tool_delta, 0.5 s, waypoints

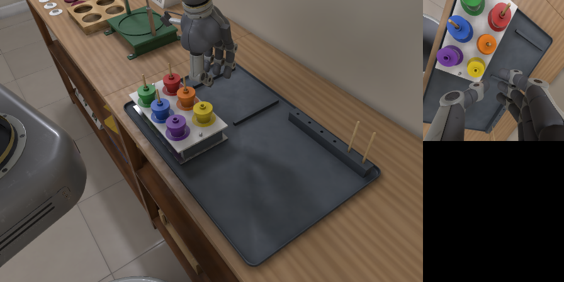R -29 508 706, 9 98 15, 50 -17 85, 16, tips 0 -20 176, 30 19 178, 0 19 178, -30 18 178. Camera 690, -4 73 68, 100 6 0

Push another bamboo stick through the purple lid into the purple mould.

R306519506498500500501t500501500i500500500m500500500r500500500
